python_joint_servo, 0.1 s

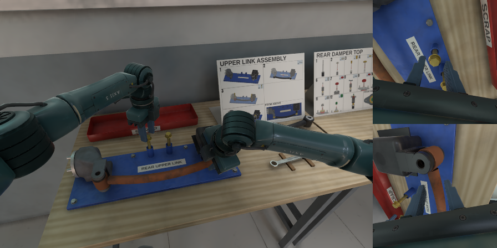R joints 58 47 -69 123 -131 85 147, 451 -154 112, 42 8 -91, -88 -19 -42, 36. L joints 83 -2 -85 40 -98 89 98, 594 19 120, -1 1 -100, 83 -55 -1, 36. Torso joints 399. Base. Head -11 39. Camera 114 -17 538, 76 -15 -63, -20 -98 0
right.servo_j([1.017, 0.828, -1.200, 2.141, -2.279, 1.483, 2.563])
right.gripper.move(0.036)
left.servo_j([1.457, -0.028, -1.487, 0.702, -1.718, 1.553, 1.713])
left.gripper.move(0.036)
torso.move(0.399)
base.move(0.000, 0.000, 0.000)
head.move(-0.200, 0.679)

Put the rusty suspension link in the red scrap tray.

right.servo_j([1.018, 0.827, -1.200, 2.141, -2.280, 1.486, 2.564])
left.servo_j([1.484, 0.046, -1.477, 0.851, -1.716, 1.573, 1.804])
head.move(-0.199, 0.680)
